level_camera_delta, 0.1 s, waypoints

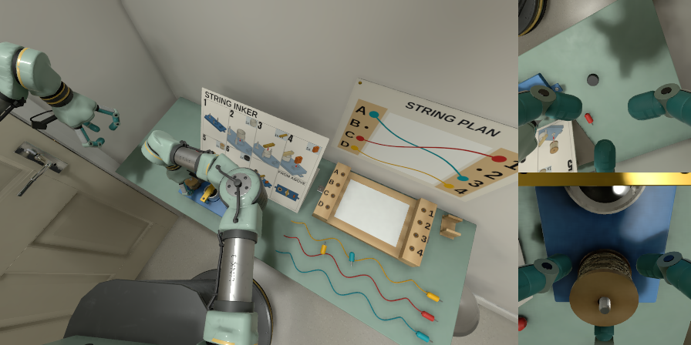R -301 748 318, 1 100 1, -87 1 -50, 60, tips 0 -38 146, 33 19 146, -33 19 146. L -500 535 388, 0 100 0, -89 0 45, 40, tips 0 28 133, 24 -14 132, -24 -14 132. Base. Camera 793, -7 91 42, 100 8 0

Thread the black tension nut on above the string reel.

R502436500500500501502t500499501i500500500m499501500 L533563508500500500501t500499499i500499500m499500500 B500499500
